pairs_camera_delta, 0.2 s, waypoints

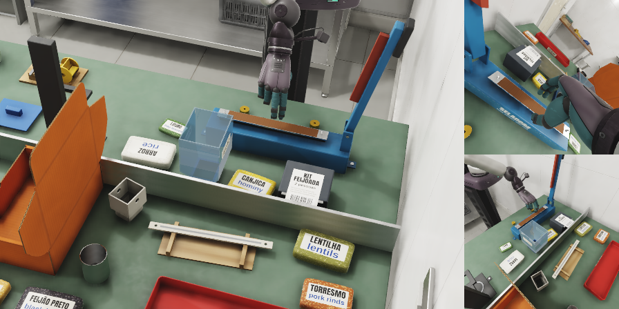R 119 -120 1674, -4 74 67, -15 66 -74, 44, tips 15 17 124, 24 76 125, 7 76 125, -10 40 66, -21 39 60. Base. Camera 2055, 4 -70 -71

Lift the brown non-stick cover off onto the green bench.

position x=-12 y=+15 z=+3 rotation rx=+2.6 ry=+4.8 rz=+4.1 grip=+1 thumb thumb_x=+0 thumb_y=-1 thumb_z=+0 index index_x=+0 index_y=+0 index_z=+0 middle middle_x=+0 middle_y=+0 middle_z=+0 little little_x=+0 little_y=+0 little_z=+0 | base forward=+0 left=+0 turn_left=+0.0
